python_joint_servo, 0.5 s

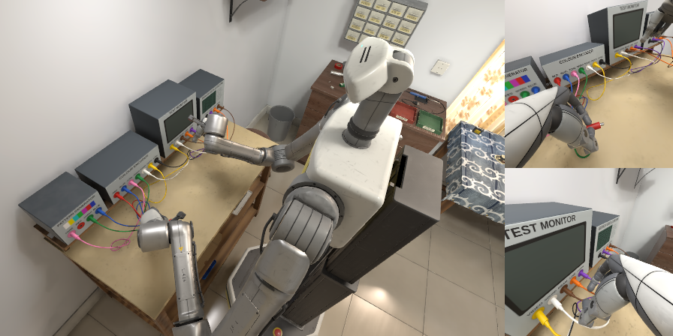R joints 24 6 -32 105 -24 -106 110, 632 -139 929, 45 22 -87, 33 -94 -7, 7, tips 17 34 122, 18 68 124, 7 47 80, -11 44 71. L joints 2 48 -25 129 41 -62 41, 485 229 867, -12 -36 -93, -97 23 4, 0, tips 18 -41 122, 19 -62 123, 7 -47 69, -11 -45 61. Torso joints 781. Base. Camera 97 532 1744, 22 -61 -76, -87 -48 13
right.servo_j([0.417, 0.099, -0.559, 1.835, -0.417, -1.848, 1.916])
right.gripper.move(0.007)
right.move_thumb(0.017, 0.034, 0.122)
right.move_index(0.018, 0.068, 0.124)
right.move_middle(0.007, 0.047, 0.080)
right.move_ring(-0.011, 0.044, 0.071)
left.servo_j([0.042, 0.831, -0.437, 2.259, 0.714, -1.083, 0.709])
left.gripper.move(0.000)
left.move_thumb(0.018, -0.041, 0.122)
left.move_index(0.019, -0.062, 0.123)
left.move_middle(0.007, -0.047, 0.069)
left.move_ring(-0.011, -0.045, 0.061)
torso.move(0.781)
base.move(0.000, 0.000, 0.000)

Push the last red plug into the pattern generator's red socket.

right.servo_j([0.254, 0.341, -0.540, 2.223, -0.031, -1.647, 1.598])
right.gripper.move(0.006)
right.move_thumb(0.017, 0.035, 0.122)
right.move_index(0.018, 0.067, 0.123)
left.servo_j([0.067, 0.493, -0.314, 2.173, 0.035, -1.500, 1.388])
left.move_thumb(0.019, -0.052, 0.117)
left.move_index(0.021, -0.052, 0.118)
left.move_middle(0.007, -0.048, 0.068)
left.move_ring(-0.011, -0.047, 0.060)
